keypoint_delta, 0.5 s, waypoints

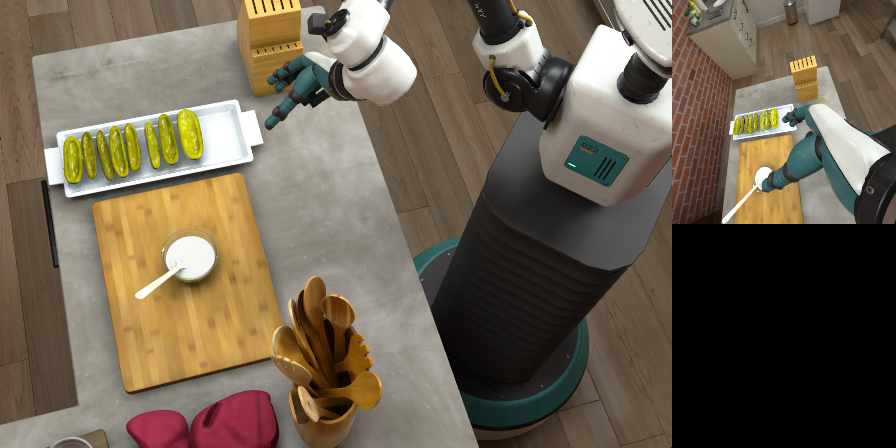R -24 1068 759, -72 66 -22, 5 37 93, 96, tips 15 -10 124, 24 101 125, 6 104 125, -10 40 66, -21 39 59. Camera 2364, 6 89 46, 100 -6 0

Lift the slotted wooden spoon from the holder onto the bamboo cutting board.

R490502483544514496500481408t500525501i500476500m500476500r500500500l500500500
